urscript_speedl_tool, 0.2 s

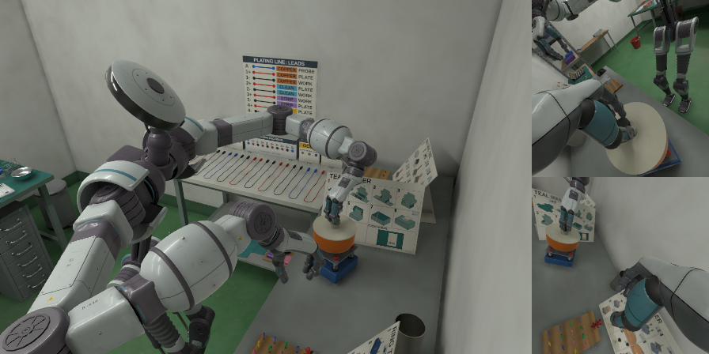R 56 723 726, 0 100 0, 95 0 30, 44, tips 21 26 153, 34 90 155, 9 91 155. L 241 860 1165, -1 100 0, 66 0 75, 23, tips 36 -36 152, 34 -84 155, 7 -75 152. Base. Camera 1127, -2 51 86, 100 3 0

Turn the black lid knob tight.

speedl(in_tool([0.000, 0.000, 0.000, 0.00, 0.00, 0.00]), a=5) # right
rq_move(159) # right
set_thumb([0.000, 0.000, 0.000]) # right
set_index([0.000, 0.000, 0.000]) # right
set_middle([0.000, 0.000, 0.000]) # right
speedl(in_tool([0.005, -0.008, -0.077, 0.01, -0.01, -0.03]), a=5) # left
rq_move(200) # left
set_thumb([0.000, 0.019, -0.003]) # left
set_index([0.001, -0.015, -0.005]) # left
set_middle([-0.002, -0.021, -0.002]) # left
set_base([0.000, 0.000, 0.00])
